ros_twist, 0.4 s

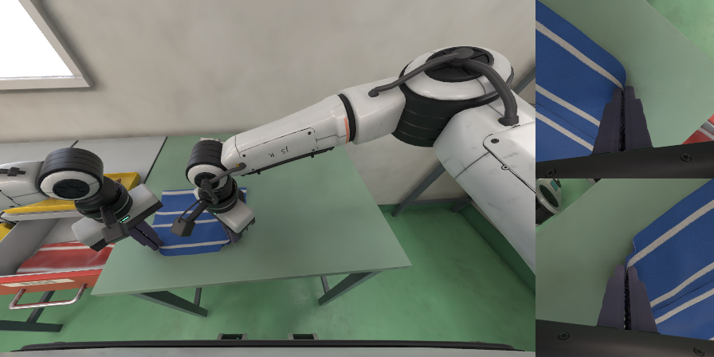R 350 89 864, 0 0 -100, 63 77 0, 3. L 331 287 864, 0 0 -100, -77 64 0, 2. Base. Head 0 48. Camera 148 0 1314, 67 0 -74, 0 -100 0

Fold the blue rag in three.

right_twist: {linear: {x: 0.003, y: 0.004, z: 0.000}, angular: {x: 0.00, y: 0.00, z: -0.01}}
right_gripper: {position: 0.000}
left_twist: {linear: {x: 0.000, y: -0.002, z: 0.000}, angular: {x: 0.00, y: 0.00, z: 0.00}}
left_gripper: {position: 0.004}
cmd_vel: {linear: {x: 0.000, y: 0.000}, angular: {z: 0.000}}
head: {pan: 0.00, tilt: 0.00}
